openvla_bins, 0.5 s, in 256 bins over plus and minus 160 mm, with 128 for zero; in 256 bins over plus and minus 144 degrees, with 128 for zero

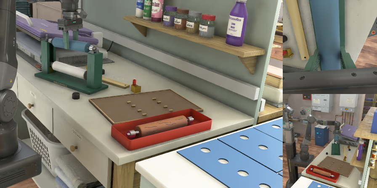R -315 -218 1633, -3 95 32, -56 25 -79, 43. Camera 570, 7 -93 -35

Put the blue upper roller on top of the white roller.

126 134 131 129 128 130 78
